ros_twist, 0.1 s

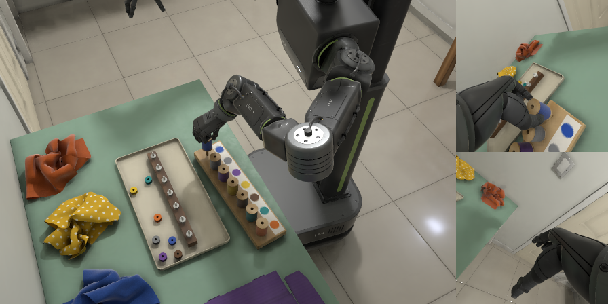R 494 -282 248, 0 0 -100, 100 0 0, 81, tips 13 -10 103, 18 89 104, 3 90 105, -11 90 102, -24 88 86. L 425 138 101, 0 0 -100, -100 8 0, 15, tips 13 -19 104, 12 -56 106, 6 -37 53, -9 -36 47, -18 -35 43. Base. Camera 594 910 1065, -18 -58 -79, -96 29 0

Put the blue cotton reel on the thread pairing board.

right_twist: {linear: {x: 0.000, y: 0.000, z: 0.000}, angular: {x: 0.00, y: 0.00, z: 0.00}}
right_gripper: {position: 0.081}
right_thumb: {thumb_x: 0.000, thumb_y: 0.000, thumb_z: 0.000}
right_index: {index_x: 0.000, index_y: 0.000, index_z: 0.000}
right_middle: {middle_x: 0.000, middle_y: 0.000, middle_z: 0.000}
right_ring: {ring_x: 0.000, ring_y: 0.000, ring_z: 0.000}
right_little: {little_x: 0.000, little_y: 0.000, little_z: 0.000}
left_twist: {linear: {x: 0.000, y: 0.001, z: -0.020}, angular: {x: 0.00, y: 0.00, z: 0.00}}
left_gripper: {position: 0.001}
left_thumb: {thumb_x: 0.000, thumb_y: 0.000, thumb_z: 0.000}
left_index: {index_x: 0.000, index_y: 0.000, index_z: 0.000}
left_middle: {middle_x: 0.000, middle_y: 0.000, middle_z: 0.000}
left_ring: {ring_x: 0.000, ring_y: 0.000, ring_z: 0.000}
left_little: {little_x: 0.000, little_y: 0.000, little_z: 0.000}
cmd_vel: {linear: {x: 0.000, y: 0.000}, angular: {z: 0.00}}
